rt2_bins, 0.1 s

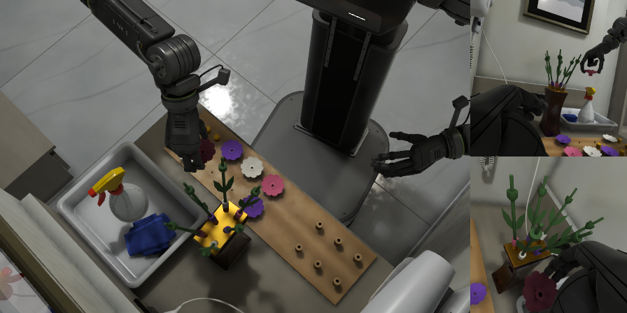R 427 -98 1035, -12 10 -99, 91 41 -7, 48, tips 14 10 105, 18 71 106, 3 71 106, -8 33 56, -18 33 50. L 196 200 925, 15 -87 -47, -91 6 -40, 81, tips 13 11 103, 17 -89 104, 3 -90 106, -11 -90 102, -24 -88 86. Base. Camera 687 201 1912, -29 -25 -92, -52 85 -6

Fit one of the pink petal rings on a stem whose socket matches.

0 139 128 143 130 131 129 151 128 128 128 128 128 128 128 128 128 128 128 128 128 128 128 128 128 128 128 128 128 0 128 128 128 128 128 128 128 128 128 128 128 128 128 128 128 128 128 128
